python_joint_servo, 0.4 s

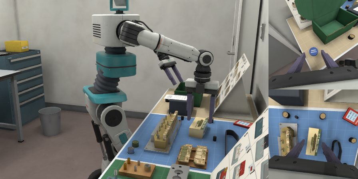R joints 82 115 -101 102 -90 71 -58, 206 -616 60, 0 0 -100, 70 -72 0, 78. L joints 80 37 -104 109 63 -37 19, 465 -5 59, 27 -56 -79, -90 -44 0, 71. Torso joints 377. Base. Camera -460 -1521 483, 36 89 -26, 93 -38 0
right.servo_j([1.424, 2.015, -1.760, 1.778, -1.570, 1.243, -1.014])
right.gripper.move(0.078)
left.servo_j([1.391, 0.641, -1.817, 1.907, 1.095, -0.645, 0.332])
left.gripper.move(0.071)
torso.move(0.377)
base.move(0.000, 0.000, 0.000)

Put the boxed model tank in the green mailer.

right.servo_j([1.400, 1.976, -1.849, 1.744, -1.573, 1.133, -1.012])
right.gripper.move(0.075)
